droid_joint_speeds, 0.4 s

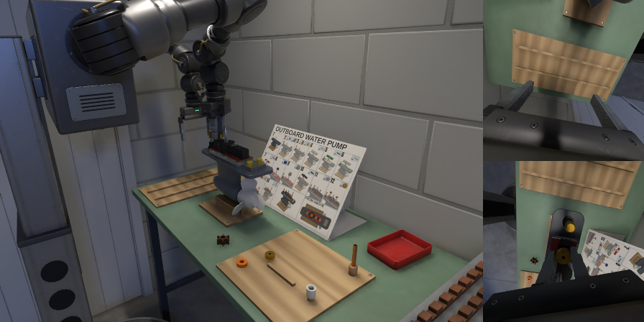R joints 108 -7 -119 100 -56 12 -99, 447 22 266, 0 0 -100, 90 43 0, 27. L joints 100 33 -124 113 -60 -2 79, 469 250 212, 0 -1 -100, -100 -4 0, 110. Torso joints 855. Base. Camera -77 -959 560, 50 80 -34, 84 -54 -3

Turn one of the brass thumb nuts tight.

[-0.17, 0.06, 0.22, -0.04, -0.28, -0.11, 1.94, 0.84, 0.00, 0.00, 0.00, -0.01, 0.00, 0.00, -0.01, 0.00, 0.001, 0.000, 0.000, 0.000]
